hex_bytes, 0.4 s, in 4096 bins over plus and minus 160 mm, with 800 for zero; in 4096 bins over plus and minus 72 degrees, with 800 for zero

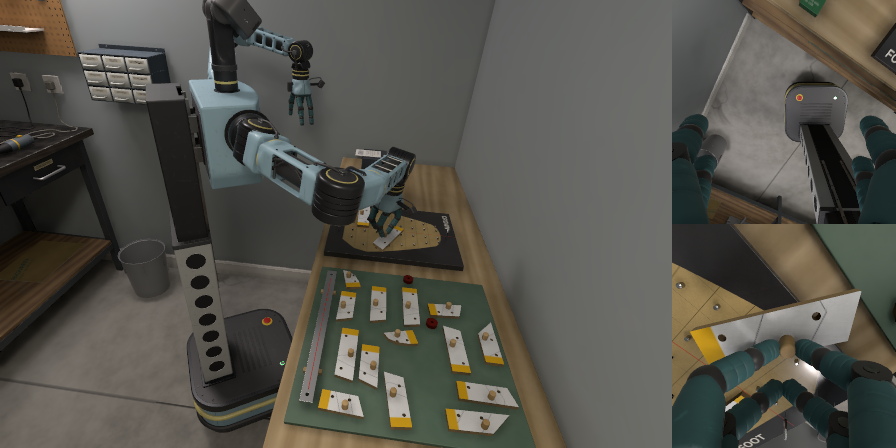R 164 575 894, -9 99 10, -75 0 -66, 9, tips 19 -10 131, 19 15 131, -19 5 131, -19 -8 130. L -113 386 1346, 0 100 0, 41 0 -91, 112, tips 19 66 131, 19 -66 131, -19 -66 131, -19 66 131. Base. Camera 678, 3 54 84, 100 -5 0

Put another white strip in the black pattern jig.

4ED8099187B57FF609FFF8008008008008008008008008008008008008027FB802800800800000800800800800800800800800800800800800800800800
